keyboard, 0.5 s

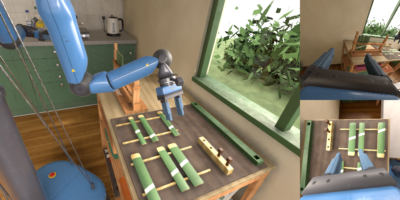R 128 398 558, 30 88 -37, -81 3 -59, 53. L -646 295 1278, 98 14 10, 11 0 -99, 94. Base. Camera 589, 4 52 86, 100 -7 0

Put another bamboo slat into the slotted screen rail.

R> d45 f64 s87 i9 e7 j6
